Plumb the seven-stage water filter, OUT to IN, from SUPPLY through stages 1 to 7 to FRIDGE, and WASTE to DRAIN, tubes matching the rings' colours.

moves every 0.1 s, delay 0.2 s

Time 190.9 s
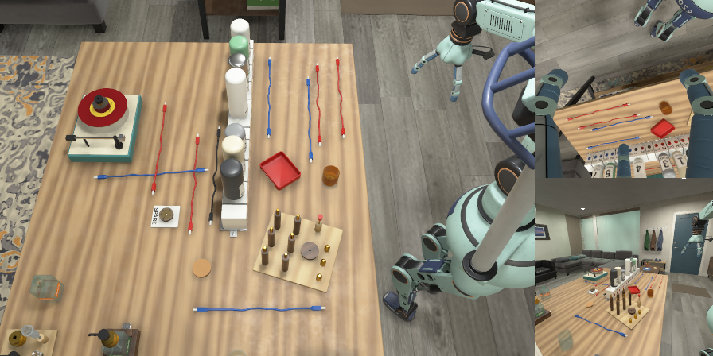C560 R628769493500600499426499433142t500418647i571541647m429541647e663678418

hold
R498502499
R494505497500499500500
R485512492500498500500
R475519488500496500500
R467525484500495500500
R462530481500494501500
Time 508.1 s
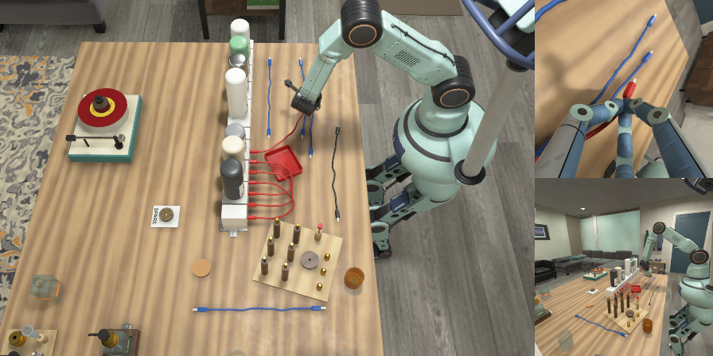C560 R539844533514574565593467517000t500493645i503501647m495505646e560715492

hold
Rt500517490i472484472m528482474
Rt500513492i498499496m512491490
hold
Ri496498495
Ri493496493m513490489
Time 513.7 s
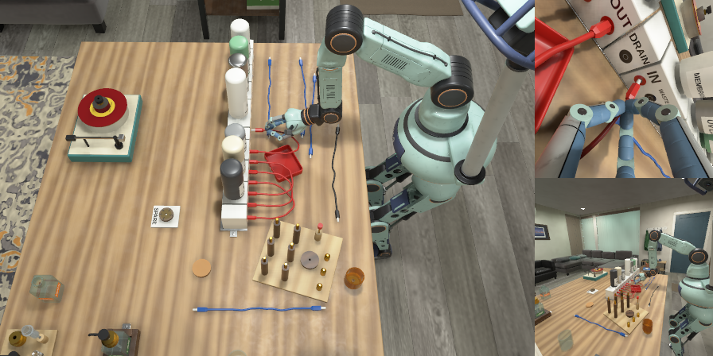C560 R501853505418557508479459589000t500495644i506505644m494507644e552730500

R495499499
R494499499
R492499500
R491500501m515487487
R491500501
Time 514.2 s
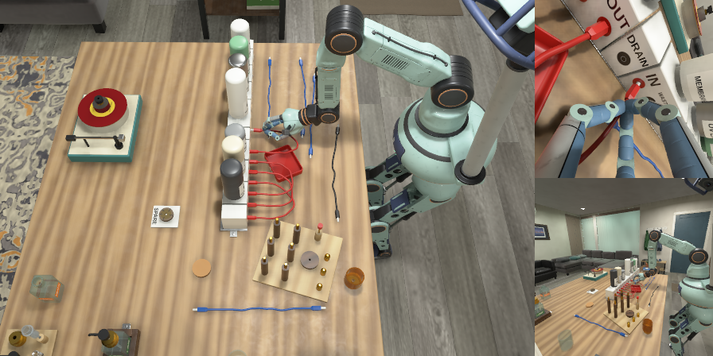C560 R499854505419558508479459589000t500495644i506505644m494507644e552730500

R491500500m515487487
R489499500m515488486
R488499500
R488500500m515489486
R486500501
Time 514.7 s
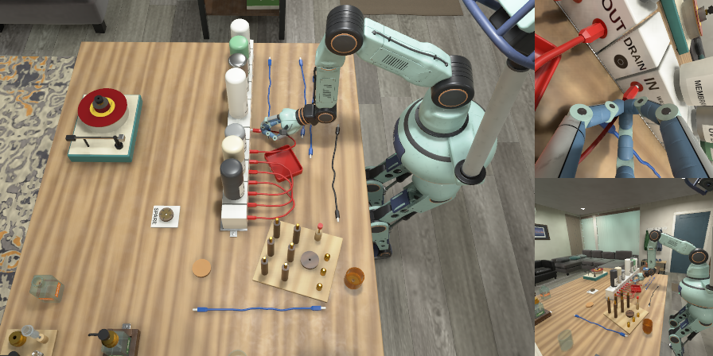C560 R497853505419558508479459589000t500494644i506503642m495505642e552730499

R484500501
R481500501m515489486
R498501500500500500500
Ri488494493m517489485
Ri490494494
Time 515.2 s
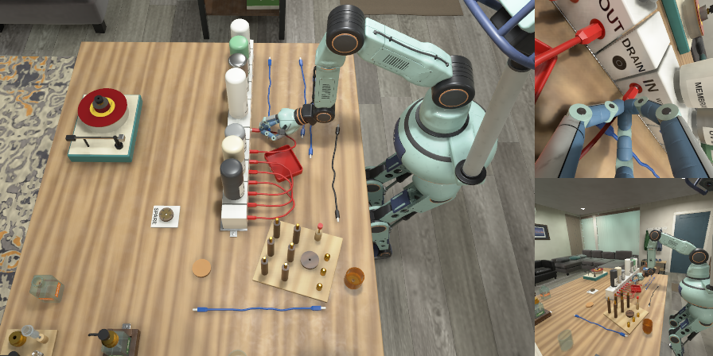C560 R496854505420559508479459589000t500494644i506503642m494504641e552730499

Ri491495495
Ri492495495
R496500499
R498500499
R501500500
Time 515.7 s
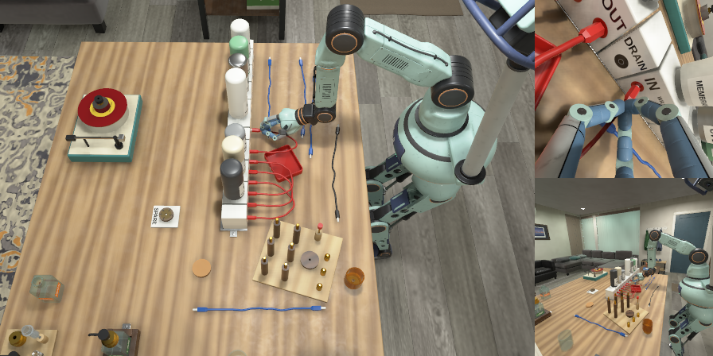C560 R497854505420559508479459589000t500494644i506504643m494505641e552729499

R502501500
R502501499
R502500499
hold
R501500500
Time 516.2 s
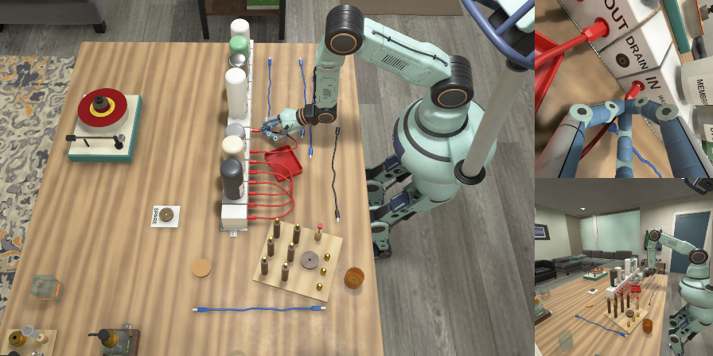C560 R498854505419559508479459589000t500494644i506504643m494505641e552730499

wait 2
R498499500
R495499500
R493499501
R491498501
R488498500
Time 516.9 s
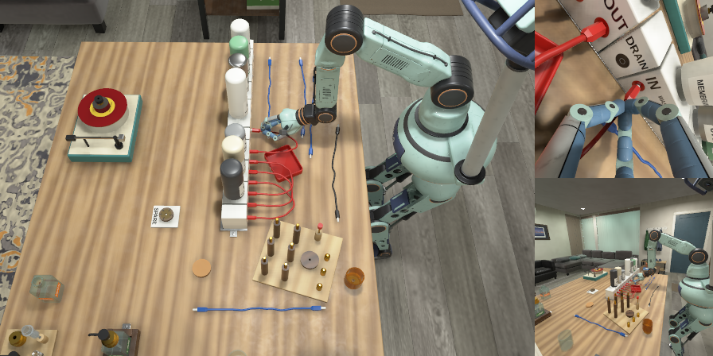C560 R498854505420559508479459589000t500494644i506504643m494505641e552730499

R487498500
hold
hold
R489499500
hold
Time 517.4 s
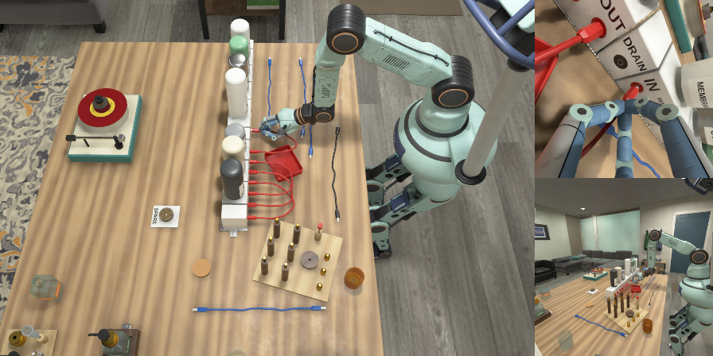C560 R497854505420560508478460589000t500494644i506504643m494505641e552729499

Rm517489485
R488499500
R486499500
hold
Rm517489485
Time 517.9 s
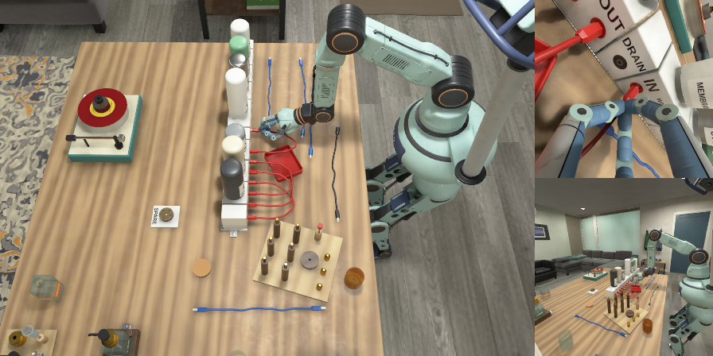C560 R496854505420560508478460589000t500494644i506504643m494505641e552729499

hold
hold
R486499500
R484499500
Rm518489484
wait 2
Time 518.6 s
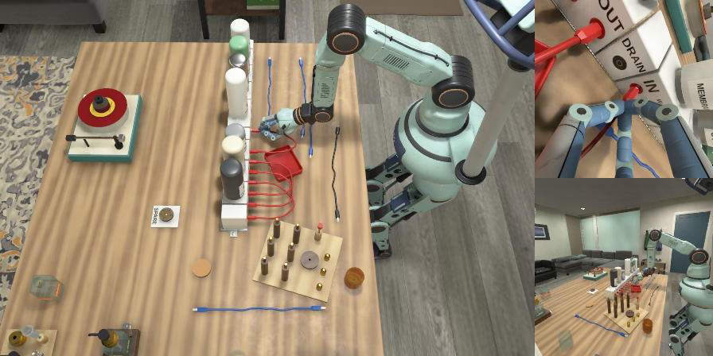C560 R496854505421560508478460589000t500494644i505504642m494505641e552729499

R483499500
R482499500
R482499500i492494496
Ri488492493m518489484
Ri485490491
Ri485489490
R482500500i489493494
R481500500i492495496
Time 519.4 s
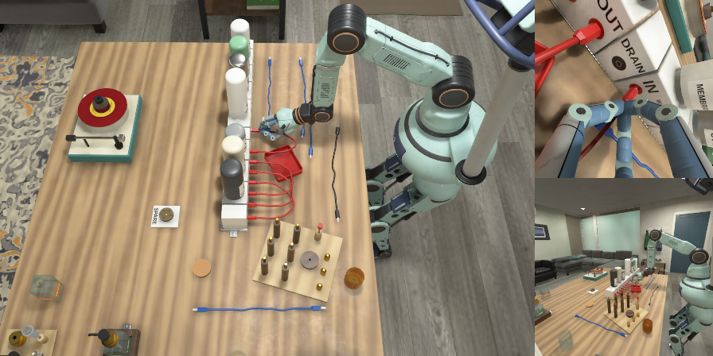C560 R496854505421560508478460589000t500494644i504503642m493504640e552729499

R480500500i492495495
Ri487492491
Ri484489488
hold
hold
R479499500i484488488m519491485
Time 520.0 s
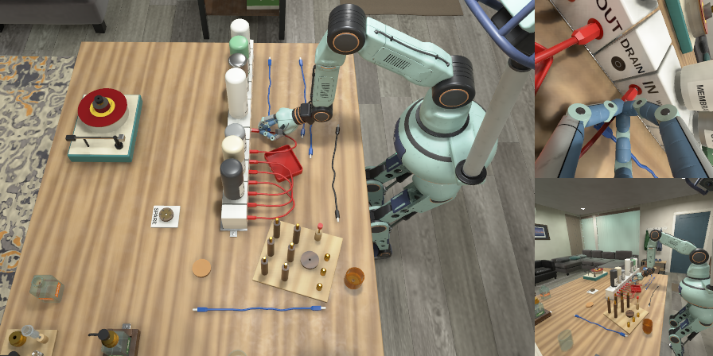C560 R495854506421561508478460589000t500493644i503502641m492503639e552729499

R478499500
R478499500
Ri484488487m519491485
hold
Ri484488486
Rm519492486
R477499500i484487486
R476499500
R476499500
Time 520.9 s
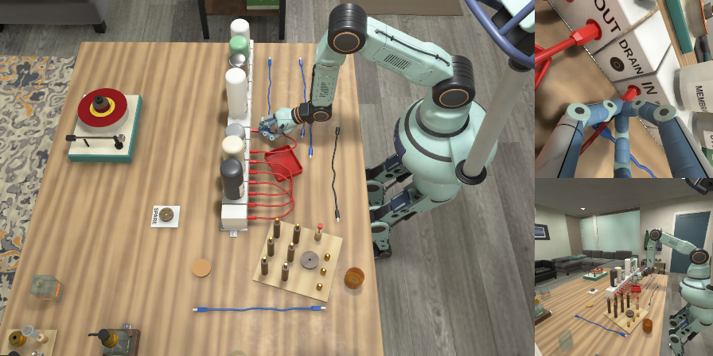C560 R495854506421561508478460589000t500492644i502502640m491502639e552729499

hold
Ri485487486m519494487
hold
R477500500i485486486
hold
R477500501i486485486m520496488
R479501501t500524485i490486488
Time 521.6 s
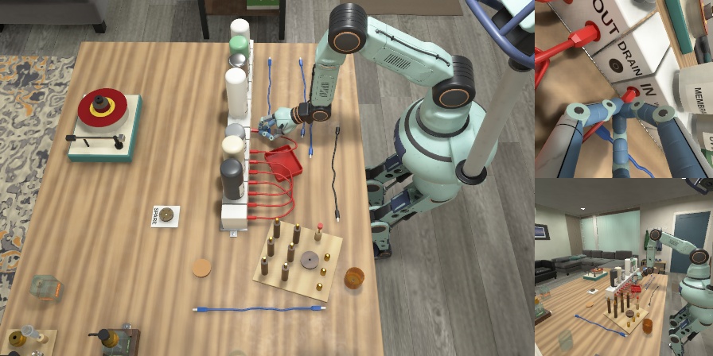C560 R494853505421561507477460589000t500491645i500501639m489499638e552728499

R480501501t500525485i499495498
R480501501i501498501m522502491
Ri503499502
Ri504498503
Ri507496505
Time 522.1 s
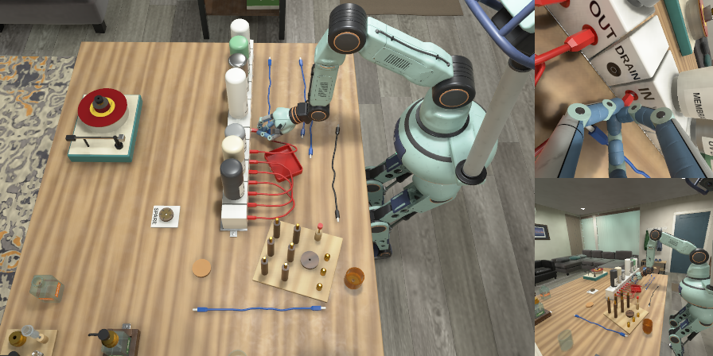C560 R493853505421561507477460589003t500492645i495500636m486494636e552728499

R484501502i506495504
R488501501i509492505
R491501501i512489506
R495501500i513486505
R498501500i513486505
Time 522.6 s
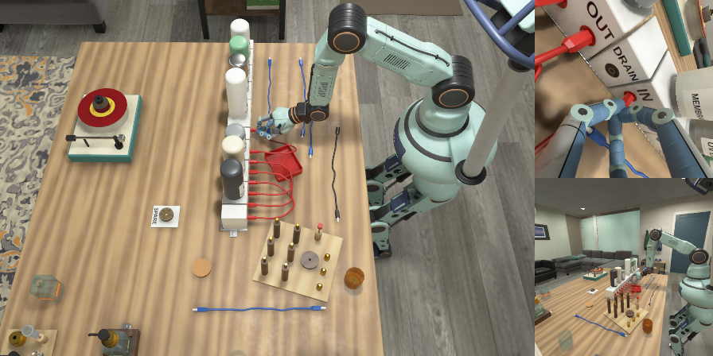C560 R492853505421560507477460589002t500493646i495502637m486495636e552728499

R500501499i508491502
R501501499i504495500
Ri503496499
R499501499i502496499
hold
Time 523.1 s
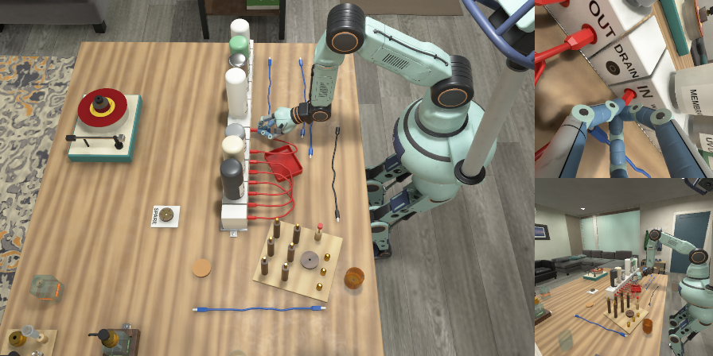C560 R493853505420559507478459589000t500494646i496503639m487496637e552728499

hold
hold
R497500500t500488500i523509508m489512511
R496500500t500466501i532514508m476521511
Rt500461500m472524510
R495500499t500475502i519506503m474527507
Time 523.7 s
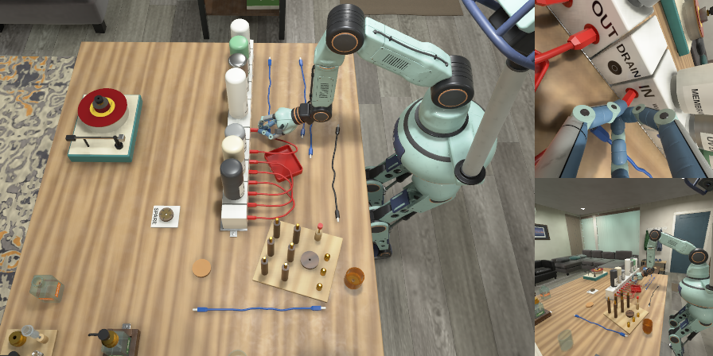C560 R494853505420559507478459589000t500496644i497507639m488499638e552729499

R498499500t500495501m495508501
R501495500t500504501m505498498
R502491500500501500500m509492498
R503485501500502499500t500502500
R506478504500505499500
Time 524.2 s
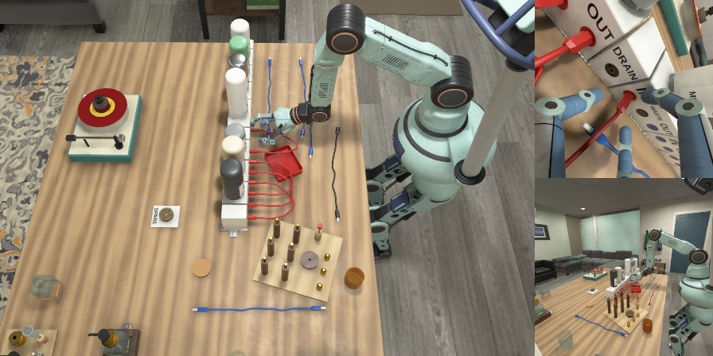C560 R493852505419559508479459589058t500464646i528517647m465523648e552728499

R508473509500507498500
R509476519499510497500
R509482531499512497500
R508491543499513497500
R506498551499513497500
